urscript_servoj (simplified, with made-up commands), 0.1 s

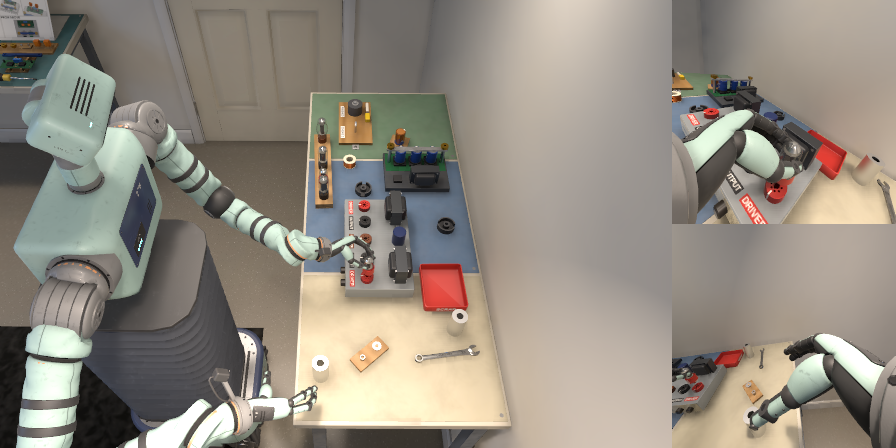R joints -12 61 12 127 83 -47 74, 409 -309 268, 28 77 -57, 94 -34 0, 81, tips 13 -10 103, 18 89 104, 3 90 105. L joints 27 3 -31 85 -18 -75 152, 584 62 142, 77 -40 -50, -47 -88 0, 20, tips 13 -21 104, 18 -54 106, 3 -54 105. Torso joints 328. Base. Camera 498 -658 1262, 0 60 -80, 100 0 0
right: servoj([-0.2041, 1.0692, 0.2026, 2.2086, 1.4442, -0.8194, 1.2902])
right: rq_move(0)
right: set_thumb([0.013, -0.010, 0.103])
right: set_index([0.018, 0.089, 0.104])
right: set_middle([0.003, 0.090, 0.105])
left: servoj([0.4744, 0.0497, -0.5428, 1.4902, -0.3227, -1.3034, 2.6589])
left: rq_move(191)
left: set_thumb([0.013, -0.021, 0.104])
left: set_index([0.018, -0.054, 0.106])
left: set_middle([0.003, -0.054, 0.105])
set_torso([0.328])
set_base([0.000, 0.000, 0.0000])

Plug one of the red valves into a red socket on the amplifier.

left: servoj([0.4731, 0.0568, -0.5438, 1.4922, -0.3100, -1.3016, 2.6427])
left: rq_move(236)
left: set_thumb([0.014, -0.036, 0.101])
left: set_index([0.017, -0.043, 0.102])
left: set_middle([0.003, -0.049, 0.103])
set_base([0.000, 0.000, 0.0001])
